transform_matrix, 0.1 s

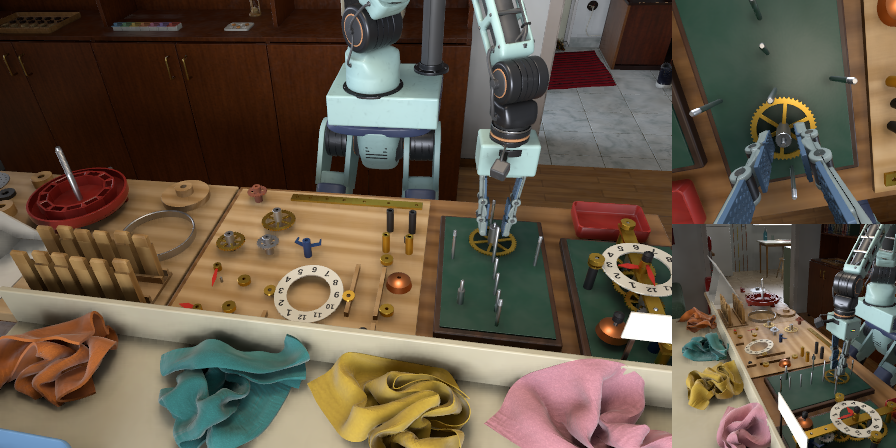R 437 291 70, 0 -1 -100, 8 -100 1, 28. Base. Camera 1243 196 681, -77 -20 -61, -21 98 -6
matrix: 0.997 0.075 -0.003 0.437 0.075 -0.997 -0.005 0.291 -0.004 0.005 -1.000 0.070; gripper: 0.028
base: 0.000 0.000 0.000

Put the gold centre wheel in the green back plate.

matrix: 0.997 0.075 -0.003 0.436 0.075 -0.997 -0.005 0.273 -0.003 0.005 -1.000 0.100
